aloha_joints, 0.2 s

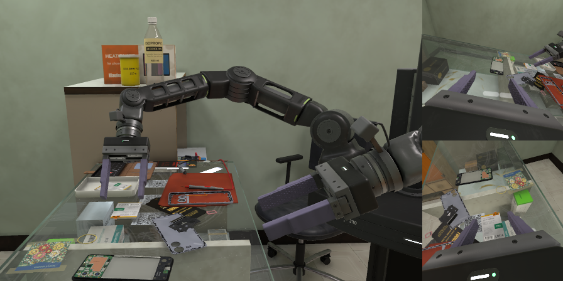R joints 76 45 62 69 -17 64 -76, 582 -482 47, 48 47 -74, 71 -71 1, 77. L joints -33 21 -19 120 110 26 39, 581 -69 127, 58 -70 -42, -77 -64 0, 85. Torso joints 566. Camera 1002 197 367, -71 -66 -24, -68 73 0
[-0.573, 0.373, -0.332, 2.092, 1.920, 0.460, 0.688, 0.77, 1.326, 0.791, 1.086, 1.207, -0.293, 1.117, -1.333, 0.70, 0.566]

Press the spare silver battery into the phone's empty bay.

[-0.573, 0.373, -0.332, 2.091, 1.919, 0.460, 0.688, 0.77, 1.334, 0.805, 1.079, 1.229, -0.294, 1.103, -1.345, 0.70, 0.566]
